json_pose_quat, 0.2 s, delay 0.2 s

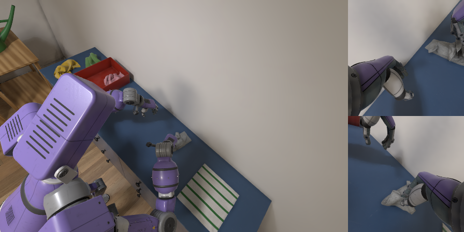R 529 -24 78, 1 1 -100, 88 48 2, 1, tips 14 37 126, 22 52 126, 2 53 125, -13 48 122. L 544 200 103, 0 0 -100, -98 17 0, 46, tips 15 -17 124, 21 -77 125, 4 -77 125, -13 -78 122. Base. Camera 218 -275 1000, 42 36 -83, 81 -57 16
{"right": {"position": [0.529, -0.024, 0.078], "rotation": [0.003, 0.510, 0.860, 0.007], "gripper": 0.001, "thumb": [0.014, 0.037, 0.126], "index": [0.022, 0.052, 0.126], "middle": [0.002, 0.053, 0.125], "ring": [-0.013, 0.048, 0.122]}, "left": {"position": [0.544, 0.200, 0.103], "rotation": [0.001, -0.642, 0.766, 0.000], "gripper": 0.046, "thumb": [0.015, -0.017, 0.124], "index": [0.021, -0.077, 0.125], "middle": [0.004, -0.077, 0.125], "ring": [-0.013, -0.078, 0.122]}, "base": [0.000, 0.000, 0.000]}

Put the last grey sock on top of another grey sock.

{"right": {"position": [0.551, -0.020, 0.090], "rotation": [-0.010, 0.545, 0.838, -0.018], "gripper": 0.000, "thumb": [0.020, 0.078, 0.105], "index": [0.019, 0.029, 0.115], "middle": [0.005, 0.043, 0.120], "ring": [-0.013, 0.047, 0.122]}, "left": {"position": [0.544, 0.200, 0.102], "thumb": [0.015, -0.016, 0.124]}}
